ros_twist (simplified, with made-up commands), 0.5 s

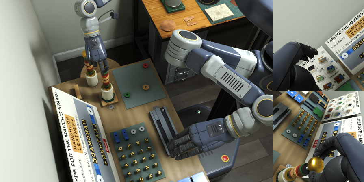R 551 -161 1096, 0 0 -100, 6 100 0, 28, tips 16 25 124, 23 68 125, 6 68 125, -10 42 56, -22 42 51. L 421 320 1261, 25 -4 -97, -95 16 -26, 96, tips 15 12 123, 21 -106 124, 4 -106 125, -13 -107 122, -28 -104 102. Base. Camera 669 549 2022, -19 -50 -85, -94 35 0

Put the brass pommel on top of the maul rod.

right_twist: {linear: {x: -0.006, y: -0.007, z: -0.018}, angular: {x: 0.00, y: 0.00, z: 0.00}}
right_gripper: {position: 0.013}
right_thumb: {thumb_x: 0.000, thumb_y: 0.000, thumb_z: 0.000}
right_index: {index_x: 0.000, index_y: 0.000, index_z: 0.000}
right_middle: {middle_x: 0.000, middle_y: 0.000, middle_z: 0.000}
right_ring: {ring_x: 0.000, ring_y: 0.000, ring_z: 0.000}
right_little: {little_x: 0.000, little_y: 0.000, little_z: 0.000}
left_twist: {linear: {x: 0.000, y: -0.001, z: 0.000}, angular: {x: 0.00, y: 0.00, z: 0.00}}
left_gripper: {position: 0.096}
left_thumb: {thumb_x: 0.000, thumb_y: 0.000, thumb_z: 0.000}
left_index: {index_x: 0.000, index_y: 0.000, index_z: 0.000}
left_middle: {middle_x: 0.000, middle_y: 0.000, middle_z: 0.000}
left_ring: {ring_x: 0.000, ring_y: 0.000, ring_z: 0.000}
left_little: {little_x: 0.000, little_y: 0.000, little_z: 0.000}
cmd_vel: {linear: {x: 0.000, y: 0.000}, angular: {z: 0.000}}
